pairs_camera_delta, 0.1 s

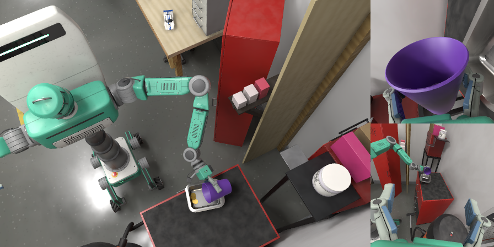R -658 292 1099, 96 -1 28, 13 89 -43, 116. L 147 334 1506, 53 84 -11, -27 28 92, 91. Base. Camera 2584, -5 -39 -92

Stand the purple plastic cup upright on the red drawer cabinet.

R: position x=+0 y=+0 z=+0 | L: position x=-2 y=+0 z=-1 rotation rx=-13.5 ry=-21.6 rz=+2.8 grip=-12 | base forward=+0 left=+0 turn_left=+0.0
